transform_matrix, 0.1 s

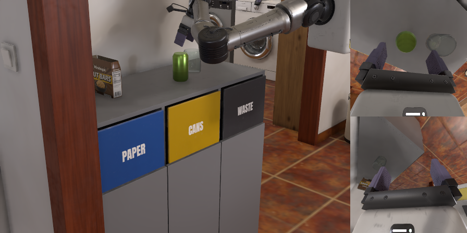R 515 65 1200, -2 11 -99, -53 -84 -8, 94. L 440 473 1071, 33 19 -92, 50 -87 0, 94. Base. Camera -1095 1583 1444, 77 -53 -35, -57 -82 -1
right matrix: 0.846 -0.533 -0.025 0.515 -0.528 -0.842 0.106 0.065 -0.077 -0.077 -0.994 1.200; gripper: 0.094
left matrix: 0.803 0.498 0.328 0.440 0.459 -0.867 0.192 0.473 0.380 -0.004 -0.925 1.071; gripper: 0.094
base: 0.000 0.000 0.000

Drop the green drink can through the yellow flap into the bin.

right matrix: 0.845 -0.533 -0.025 0.515 -0.528 -0.842 0.107 0.065 -0.078 -0.077 -0.994 1.200
left matrix: 0.811 0.482 0.331 0.440 0.445 -0.876 0.186 0.473 0.380 -0.004 -0.925 1.070
